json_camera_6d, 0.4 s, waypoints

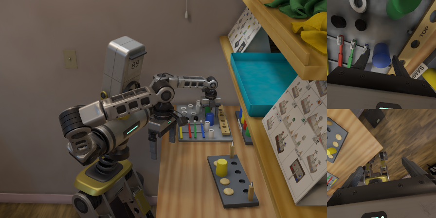R 0 130 1286, 1 89 46, -52 39 -76, 110. L 269 42 2192, 1 89 45, 99 -7 11, 63. Base. Camera 1932, -1 -89 -46
{"right": {"position": [0.000, 0.130, 1.286], "rotation": [0.855, 0.231, -0.465, -0.519, 0.392, -0.759], "gripper": 0.110}, "left": {"position": [0.269, 0.042, 2.192], "rotation": [-0.132, -0.444, 0.886, 0.991, -0.069, 0.113], "gripper": 0.063}, "base": [0.000, 0.000, 0.000]}

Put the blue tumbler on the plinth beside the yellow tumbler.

{"right": {"position": [0.000, 0.130, 1.286], "rotation": [0.855, 0.231, -0.465, -0.519, 0.392, -0.759], "gripper": 0.110}, "left": {"position": [0.270, 0.042, 2.192], "rotation": [-0.132, -0.444, 0.886, 0.991, -0.070, 0.112], "gripper": 0.046}, "base": [0.000, 0.000, 0.000]}
